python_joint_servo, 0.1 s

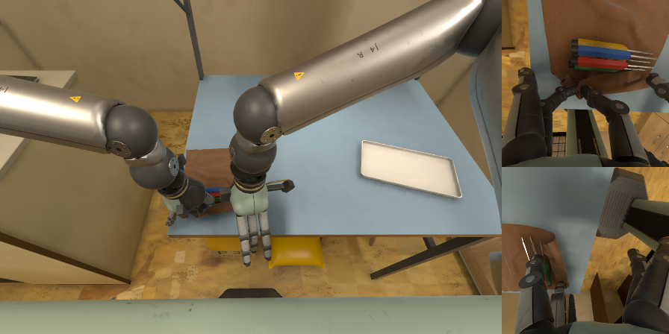R joints 108 11 -110 124 -61 10 7, 338 12 56, -10 7 -99, -96 -25 7, 126, tips 0 -76 145, 23 102 129, 0 74 147, -23 103 129. L joints 105 40 -116 138 -63 -12 -79, 375 127 32, 12 -15 -98, 11 -98 16, 0, tips 0 0 143, 23 -84 143, 0 -16 145, -23 -86 142. Torso joints 679. Base. Camera 127 1 575, 57 -1 -82, -1 -100 0
right.servo_j([1.893, 0.192, -1.921, 2.158, -1.058, 0.169, 0.123])
right.gripper.move(0.126)
right.move_thumb(0.000, -0.076, 0.145)
right.move_index(0.023, 0.102, 0.129)
right.move_middle(0.000, 0.074, 0.147)
right.move_ring(-0.023, 0.103, 0.129)
left.servo_j([1.829, 0.690, -2.022, 2.410, -1.098, -0.210, -1.383])
left.gripper.move(0.000)
left.move_thumb(0.000, 0.000, 0.143)
left.move_index(0.023, -0.084, 0.143)
left.move_middle(0.000, -0.016, 0.145)
left.move_ring(-0.023, -0.086, 0.142)
torso.move(0.679)
base.move(0.000, 0.000, 0.000)

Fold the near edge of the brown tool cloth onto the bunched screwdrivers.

right.servo_j([1.867, 0.176, -1.935, 2.155, -1.051, 0.138, 0.127])
left.move_thumb(0.000, -0.021, 0.128)
left.move_index(0.023, -0.088, 0.139)
left.move_middle(0.000, 0.018, 0.125)
left.move_ring(-0.023, -0.089, 0.139)
